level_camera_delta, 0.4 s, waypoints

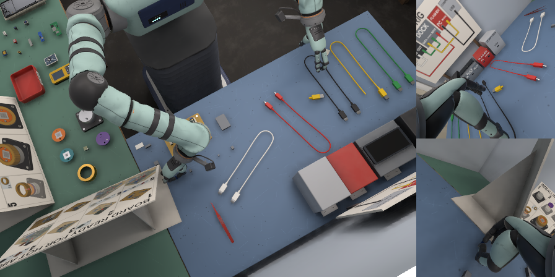R -197 990 170, -3 99 -13, -87 -8 -48, 0, tips 15 29 90, 15 47 92, 5 37 58. L 222 896 516, 0 100 0, -47 -1 88, 81, tips 13 10 103, 18 -89 104, 3 -90 105. Base. Camera 1000, -9 95 28, 100 10 0

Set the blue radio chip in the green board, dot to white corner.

R516468533500454498501t500503498i500497498m500500500 L500500500 B500500500
